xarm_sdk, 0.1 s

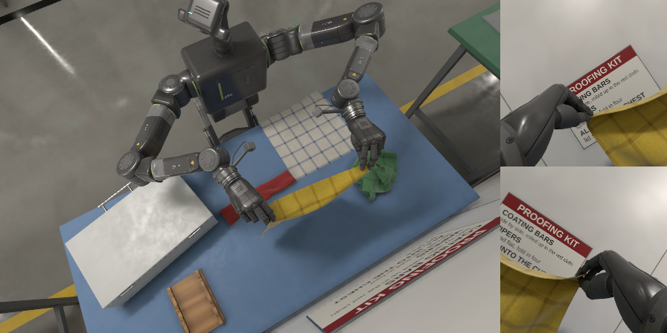R 620 -156 1243, 71 17 -69, 68 8 72, 0, tips 17 50 120, 26 57 126, 6 46 121, -10 43 56, -22 42 51. L 617 170 1242, 71 -16 -69, -69 7 -72, 0, tips 16 -44 125, 26 -47 125, 6 -46 125, -10 -43 56, -22 -42 51. Base. Camera 764 -229 2019, -36 12 -92, 46 89 -6
right.set_servo_cartesian([620.1, -155.7, 1242.6, 133.5, -3.3, 100.2])
right.set_gripper_position(0)
right.move_thumb(16.7, 50.3, 119.9)
right.move_index(25.7, 56.7, 126.0)
right.move_middle(5.6, 45.8, 121.0)
right.move_ring(-9.8, 42.8, 55.6)
right.move_little(-21.7, 41.6, 50.6)
left.set_servo_cartesian([616.7, 169.5, 1242.3, -133.6, -3.5, -99.5])
left.set_gripper_position(0)
left.move_thumb(16.2, -44.0, 125.3)
left.move_index(26.2, -47.0, 124.6)
left.move_middle(5.8, -46.4, 125.1)
left.move_ring(-10.2, -42.7, 55.7)
left.move_little(-22.1, -42.1, 50.6)
base.move(0.0, 0.0, 0.0)

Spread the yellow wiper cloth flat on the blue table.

right.set_servo_cartesian([659.4, -154.9, 1243.5, 131.9, -3.1, 100.4])
right.move_thumb(17.8, 64.5, 112.3)
right.move_index(20.7, 42.2, 119.4)
right.move_middle(5.6, 42.4, 119.3)
right.move_ring(-9.9, 43.0, 55.3)
right.move_little(-21.2, 41.2, 51.1)
left.set_servo_cartesian([655.6, 171.1, 1243.8, -131.8, -3.4, -99.1])
left.move_thumb(19.0, -75.7, 110.2)
left.move_index(18.5, -34.0, 118.6)
left.move_middle(4.3, -32.8, 116.5)
left.move_ring(-10.3, -43.0, 55.5)
left.move_little(-21.4, -41.3, 51.2)
base.move(0.1, 0.0, 0.0)
